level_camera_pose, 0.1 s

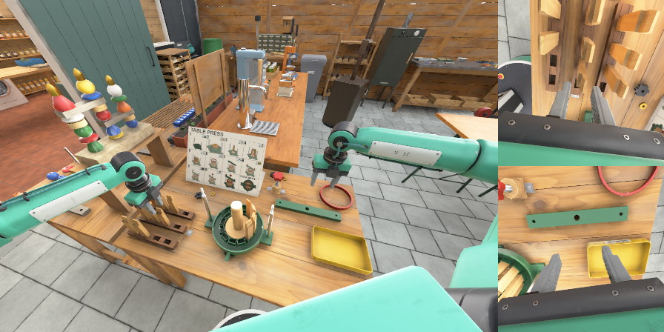R 278 472 423, 0 100 0, 98 0 -18, 60. L -352 535 363, 1 100 1, 29 -1 96, 30. Base. Camera 694, 0 67 74, 100 0 0
R570618356500600500598500482060 L412634341501600501529499596030 B500500500

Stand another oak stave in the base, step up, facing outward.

L412635341
